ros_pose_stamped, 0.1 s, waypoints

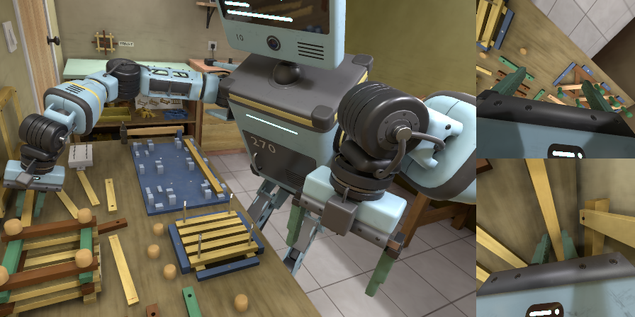R 694 -318 19, 29 -12 -95, 88 -36 31, 24. L 499 329 209, 1 0 -100, 0 100 0, 110. Base. Camera 832 399 505, -71 -54 -45, -64 76 11
right_pose: {position: {x: 0.6941, y: -0.3176, z: 0.0190}, orientation: {x: 0.818, y: 0.552, z: 0.088, w: 0.131}}
right_gripper: {position: 0.0236}
left_pose: {position: {x: 0.4993, y: 0.3292, z: 0.2094}, orientation: {x: -0.001, y: 1.000, z: 0.000, w: 0.003}}
left_gripper: {position: 0.1100}
base: {forward: 0.0000, left: 0.0000, turn_left: 0.000}

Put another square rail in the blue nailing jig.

right_pose: {position: {x: 0.6946, y: -0.3181, z: 0.0173}, orientation: {x: 0.819, y: 0.552, z: 0.087, w: 0.131}}
right_gripper: {position: 0.0000}
left_pose: {position: {x: 0.5001, y: 0.3286, z: 0.2085}, orientation: {x: -0.001, y: 1.000, z: 0.000, w: 0.000}}
